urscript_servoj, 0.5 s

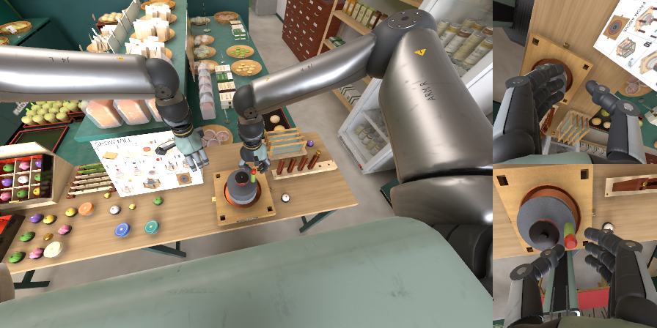R joints 105 21 -117 111 -71 4 -93, 462 -114 250, 1 -10 -99, 0 -99 10, 29, tips 0 -24 145, 23 22 147, 0 23 147, -23 22 147. L joints 110 24 -114 106 -70 14 13, 499 101 307, -1 0 -100, 92 38 -1, 31, tips 0 25 145, 23 -24 146, 0 -24 146, -23 -23 146. Torso joints 929. Base. Camera 126 -13 803, 54 -11 -83, -19 -98 0
servoj([1.8252, 0.3721, -2.0373, 1.9430, -1.2421, 0.0717, -1.6158]) # right
rq_move(196) # right
set_thumb([0.000, -0.024, 0.145]) # right
set_index([0.023, 0.022, 0.147]) # right
set_middle([0.000, 0.023, 0.147]) # right
set_ring([-0.023, 0.022, 0.147]) # right
servoj([1.9206, 0.4117, -1.9919, 1.8493, -1.2215, 0.2397, 0.2323]) # left
rq_move(192) # left
set_thumb([0.000, 0.025, 0.145]) # left
set_index([0.023, -0.024, 0.146]) # left
set_middle([0.000, -0.024, 0.146]) # left
set_ring([-0.023, -0.023, 0.146]) # left
set_torso([0.929])
set_base([0.000, 0.000, 0.0000])

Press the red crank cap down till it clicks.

servoj([1.8055, 0.4101, -2.0622, 1.9404, -1.2272, 0.0419, -1.6561]) # right
rq_move(195) # right
servoj([1.9197, 0.4102, -1.9927, 1.8453, -1.2213, 0.2409, 0.2298]) # left
rq_move(191) # left
set_ring([-0.023, -0.023, 0.147]) # left
set_base([0.000, 0.000, -0.0001])
